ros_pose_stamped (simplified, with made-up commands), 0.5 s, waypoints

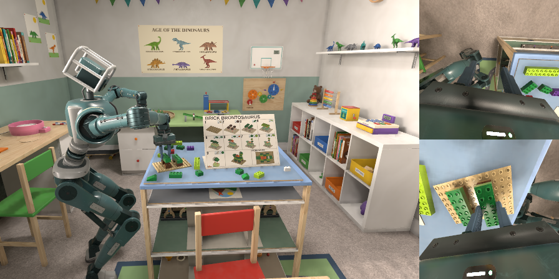R 375 -226 71, 1 -1 -100, -100 -7 -1, 30. L 328 251 132, -1 1 -100, 87 -50 -1, 54. Base. Camera 114 -1513 584, 36 88 -31, 93 -38 0
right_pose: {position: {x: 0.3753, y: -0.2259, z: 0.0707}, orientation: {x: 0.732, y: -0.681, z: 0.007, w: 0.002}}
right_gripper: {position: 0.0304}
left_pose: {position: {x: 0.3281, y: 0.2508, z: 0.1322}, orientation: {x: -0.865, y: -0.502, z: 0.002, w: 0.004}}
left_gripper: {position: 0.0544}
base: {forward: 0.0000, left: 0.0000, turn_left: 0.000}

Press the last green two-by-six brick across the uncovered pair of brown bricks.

right_pose: {position: {x: 0.3766, y: -0.2263, z: 0.0618}, orientation: {x: 0.731, y: -0.682, z: 0.007, w: 0.002}}
right_gripper: {position: 0.0000}
left_pose: {position: {x: 0.3286, y: 0.2511, z: 0.1321}, orientation: {x: -0.867, y: -0.499, z: 0.003, w: 0.003}}
base: {forward: 0.0001, left: 0.0001, turn_left: 0.000}
